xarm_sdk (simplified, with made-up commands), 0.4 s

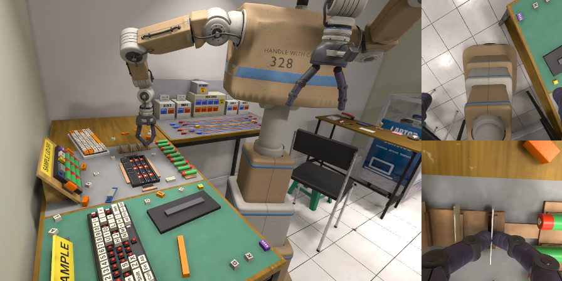R -185 -543 28, 0 0 -100, -43 90 0, 0, tips 0 -7 145, 0 6 146. L 283 -26 380, 0 0 -100, 0 -100 0, 126, tips 0 75 146, 0 -74 147. Base. Camera 827 -379 482, -91 14 -38, 10 99 11
right.set_servo_cartesian([-184.6, -542.6, 28.0, -180.0, -0.1, -154.5])
right.set_gripper_position(0)
right.move_thumb(0.0, -7.3, 145.3)
right.move_index(0.0, 6.5, 145.9)
left.set_servo_cartesian([282.8, -26.4, 380.0, -179.9, 0.1, 0.0])
left.set_gripper_position(850)
left.move_thumb(0.0, 74.6, 146.0)
left.move_index(0.0, -74.0, 146.6)
base.move(0.0, 0.0, 0.0)

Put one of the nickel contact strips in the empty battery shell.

right.set_servo_cartesian([-177.9, -544.4, 48.2, -180.0, -0.2, -157.8])
right.move_thumb(0.0, 1.6, 141.4)
right.move_index(0.0, -6.0, 139.5)
left.set_servo_cartesian([283.0, -26.5, 379.9, -180.0, 0.1, 0.0])
base.move(0.0, -0.1, 0.0)
